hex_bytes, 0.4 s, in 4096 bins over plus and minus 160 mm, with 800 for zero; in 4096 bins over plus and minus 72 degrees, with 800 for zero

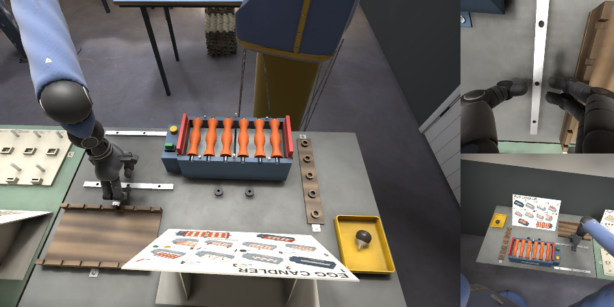R -351 723 374, 0 100 0, -4 0 -100, 32, tips 0 -28 159, 15 26 160, -15 26 160. Base. Camera 1570, -2 83 56, 100 2 0

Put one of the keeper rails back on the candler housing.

7F9802913800800800CB6800800800800800800800800800800800800
